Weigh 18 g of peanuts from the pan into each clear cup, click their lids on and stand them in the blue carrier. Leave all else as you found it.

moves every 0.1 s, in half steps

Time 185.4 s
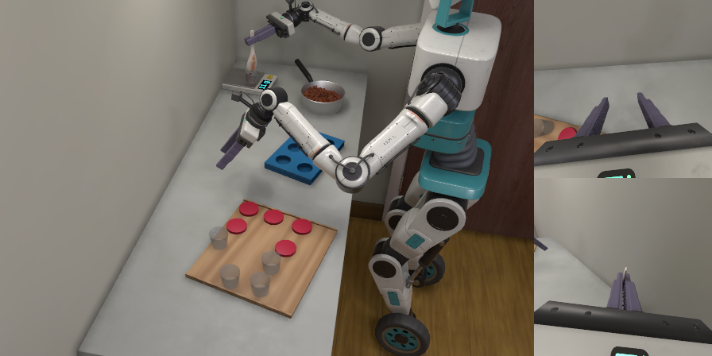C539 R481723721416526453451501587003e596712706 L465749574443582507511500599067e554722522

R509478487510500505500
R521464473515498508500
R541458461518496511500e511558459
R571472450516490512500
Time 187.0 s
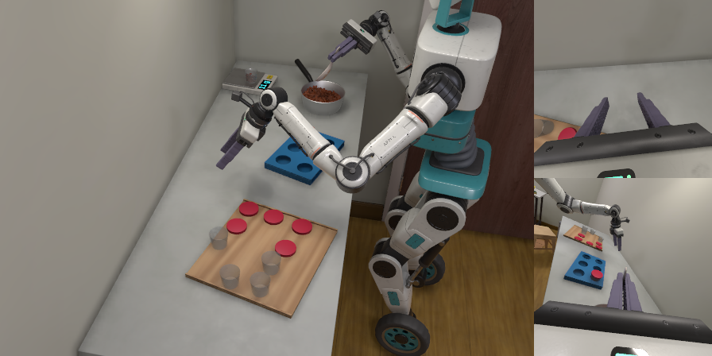C539 R555719680429524433430463561003e645757691 L465749574443582507511500599067e554722522

R520544482496490493500
R491558496493494490500
R481564506493498492500
R485562506
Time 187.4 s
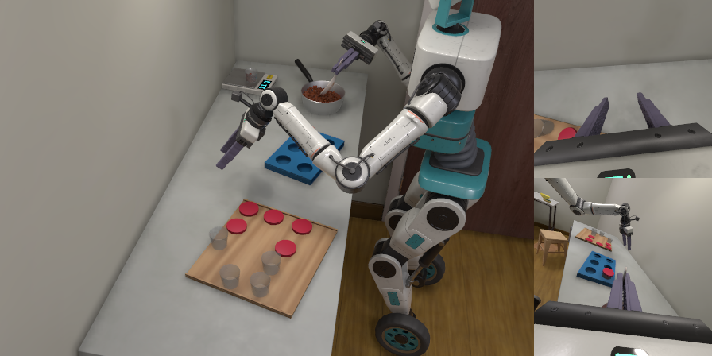C539 R559729676435524428424469557003e650759688 L465749574443582507511500599067e554722522

R493554506
R496542509506500505500e512504484
R494528514509500510500
R490520517512500513500
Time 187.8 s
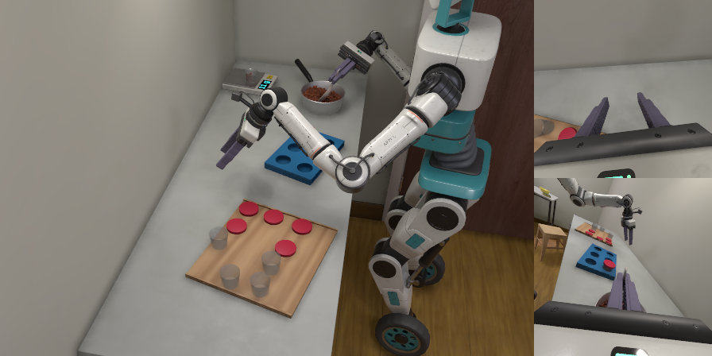C539 R558739678435524428425466557003e653759685 L465749574443582507511500599067e554722522

R492518521513502517500
R490516524514502519500
R490514522513500515500
R483496520504496499500
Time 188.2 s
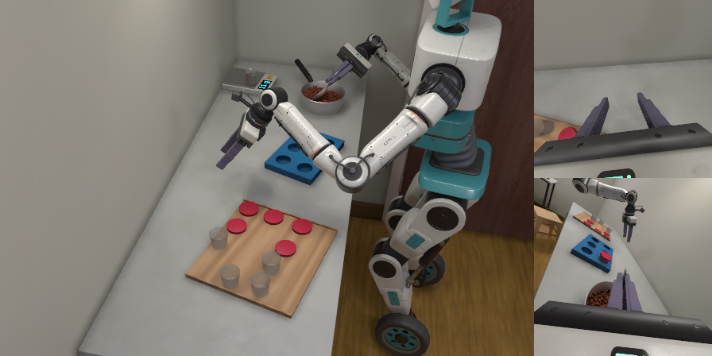C539 R555744683432522431431450552003e654759686 L465749574443582507511500599067e554722522

R478476517495492483500
R486462508498488478500
R498454499503484482500e463470565
R512460490510486493500e487474556
